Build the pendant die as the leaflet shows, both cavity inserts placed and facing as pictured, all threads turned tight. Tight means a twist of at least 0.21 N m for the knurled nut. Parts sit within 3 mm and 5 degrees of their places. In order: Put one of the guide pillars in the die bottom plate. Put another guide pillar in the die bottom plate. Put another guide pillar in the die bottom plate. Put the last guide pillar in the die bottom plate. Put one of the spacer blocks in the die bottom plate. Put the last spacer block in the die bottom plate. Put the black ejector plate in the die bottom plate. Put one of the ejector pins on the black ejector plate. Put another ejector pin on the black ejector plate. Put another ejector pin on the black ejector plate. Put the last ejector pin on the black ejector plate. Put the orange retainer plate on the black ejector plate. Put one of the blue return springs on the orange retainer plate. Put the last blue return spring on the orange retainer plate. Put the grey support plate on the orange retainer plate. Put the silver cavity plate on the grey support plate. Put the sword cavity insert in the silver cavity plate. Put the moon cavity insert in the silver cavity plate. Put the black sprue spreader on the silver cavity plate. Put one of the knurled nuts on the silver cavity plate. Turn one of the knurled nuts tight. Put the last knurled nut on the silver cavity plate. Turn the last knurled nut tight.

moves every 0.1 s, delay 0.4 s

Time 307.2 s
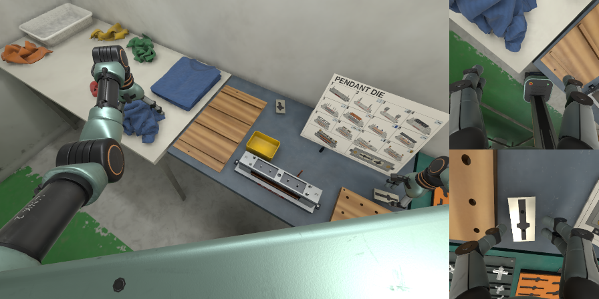C560 R666689309500600501534499594057t500462645i512537646m488537646e628589251 L422646374500600500599500514126t500575645i512426647m488426647e433592295

R498504498
R499500499
hold
hold
Rt500504500i500496500m500496500
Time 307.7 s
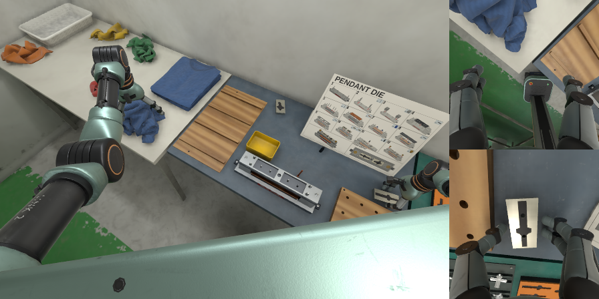C560 R666695308500600501534499594057t500462645i512537646m488537646e624594254 L422646374500600500599500514126t500575645i512426647m488426647e433592295

Rt500505500i500495500m500495500
hold
Rt500505500i500495500m500495500
Rt500505500i500495500m500495500
Rt500505500i500495500m500495500
Rt500499500i500495500m500495500
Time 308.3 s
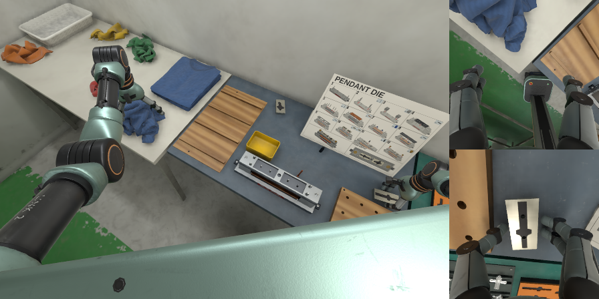C560 R666696308500600501534499594053t500465645i512534646m488534646e624595254 L422646374500600500599500514126t500575645i512426647m488426647e433592295

Rt500505499i500497499m500497499
Rt500515496i500490497m500490497
Rt500525492i500483495m500483495
Rt500527491i500481495m500481495
Ri500480494m500480494
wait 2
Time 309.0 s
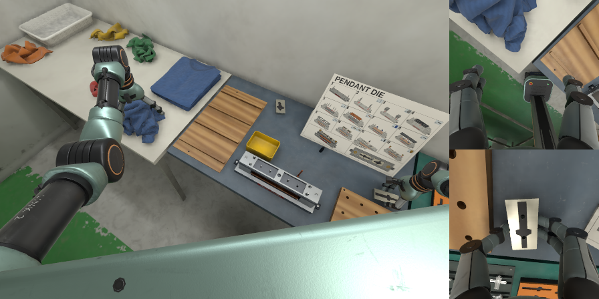C560 R666696308500600501534499594041t500470645i512528646m488528646e624595254 L422646374500600500599500514126t500575645i512426647m488426647e433592295

hold
hold
hold
R499497500
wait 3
R499483499
R496469500501499500500
R481463507501492499500
R462464514500484500500
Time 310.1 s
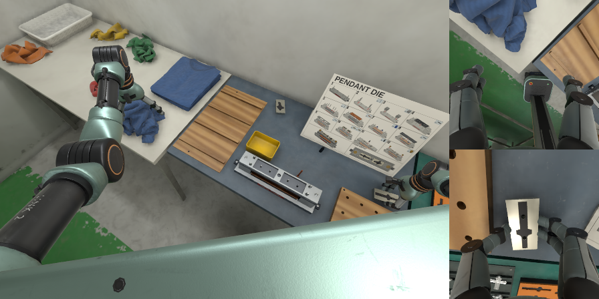C560 R666696308500600501534499594040t500471645i512528646m488528646e624595254 L422646374500600500599500514126t500575645i512426647m488426647e432592295

R449472520500475500500
R444481523500468500500
R446488522499465500500
R447488521500463501500
R449489517500462501500
